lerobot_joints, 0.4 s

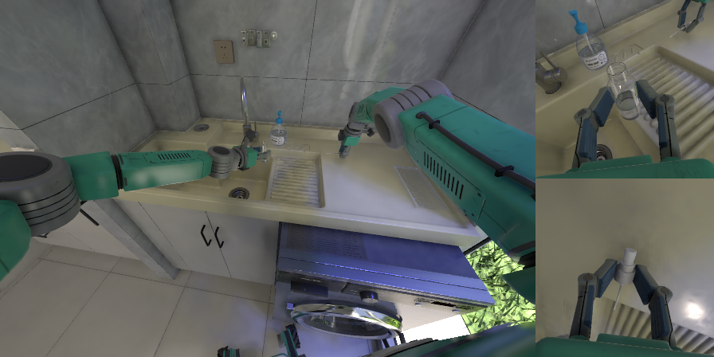R joints 97 10 -33 38 38 -51 79, 712 -532 940, 22 -8 -97, -90 35 -24, 23. L joints 86 4 70 67 2 12 96, 685 -149 1032, 59 -74 -34, -78 -62 0, 31. Torso joints 411. Base. Camera 128 -24 1420, 71 -18 -68, -25 -97 0
{"right_j1.pos": 96.6, "right_j2.pos": 9.8, "right_j3.pos": -32.6, "right_j4.pos": 37.6, "right_j5.pos": 38.2, "right_j6.pos": -50.9, "right_j7.pos": 79.1, "right_grip.pos": 19, "left_j1.pos": 85.9, "left_j2.pos": 3.7, "left_j3.pos": 69.8, "left_j4.pos": 67.4, "left_j5.pos": 1.9, "left_j6.pos": 11.6, "left_j7.pos": 96.4, "left_grip.pos": 26, "t1.pos": 411.0, "forward.pos": 0.0, "left.pos": 0.0, "turn_left.pos": 0.0}

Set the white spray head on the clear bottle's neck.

{"right_j1.pos": 99.9, "right_j2.pos": 8.9, "right_j3.pos": -32.8, "right_j4.pos": 41.1, "right_j5.pos": 37.7, "right_j6.pos": -51.3, "right_j7.pos": 78.4, "right_grip.pos": 0, "left_j1.pos": 85.9, "left_j2.pos": 3.6, "left_j3.pos": 69.8, "left_j4.pos": 67.4, "left_j5.pos": 1.9, "left_j6.pos": 11.6, "left_j7.pos": 96.4, "left_grip.pos": 0, "t1.pos": 411.0, "forward.pos": 0.1, "left.pos": 0.2, "turn_left.pos": 0.0}
